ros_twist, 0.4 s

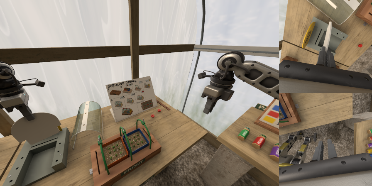R 399 -370 290, 0 0 -100, 35 -94 0, 14. L 517 414 262, 0 1 -100, -84 -55 -1, 3. Base. Head -10 29. Camera 129 -15 558, 86 -14 -49, -17 -99 0

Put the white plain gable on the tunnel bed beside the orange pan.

right_twist: {linear: {x: 0.000, y: 0.000, z: 0.000}, angular: {x: 0.00, y: 0.00, z: 0.00}}
right_gripper: {position: 0.014}
left_twist: {linear: {x: -0.068, y: -0.150, z: 0.058}, angular: {x: 0.00, y: -0.01, z: 0.73}}
left_gripper: {position: 0.000}
cmd_vel: {linear: {x: 0.000, y: 0.000}, angular: {z: 0.000}}
head: {pan: 0.00, tilt: 0.00}
